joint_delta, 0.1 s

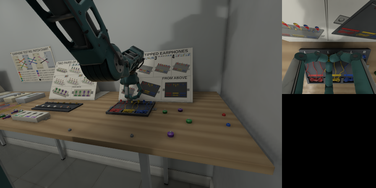R joints -60 30 70 34 -77 121, 284 473 25, 2 3 -100, 47 -88 -1, 6, tips 0 -12 136, 9 5 136, -10 6 136. Torso joints 685. Base. Camera 195 -172 255, 20 93 -30, 97 -24 -10

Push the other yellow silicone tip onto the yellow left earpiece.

R500498494501508494494t500502499i497498497m504497497 B500500500
